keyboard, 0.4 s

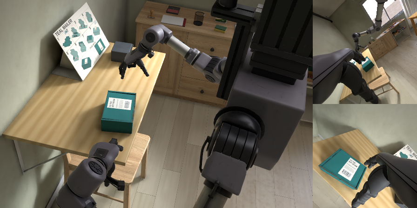R -12 926 1261, 18 98 -1, -98 18 3, 96, tips 15 -12 123, 26 106 124, 5 106 126, -11 40 66, -27 38 60. L -56 831 649, 7 94 33, -19 34 -92, 96, tips 15 13 123, 26 -105 124, 5 -107 125, -11 -40 66, -27 -38 59. Base. Camera 2133, 6 66 75, 100 -10 0

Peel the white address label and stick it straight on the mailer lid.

esc
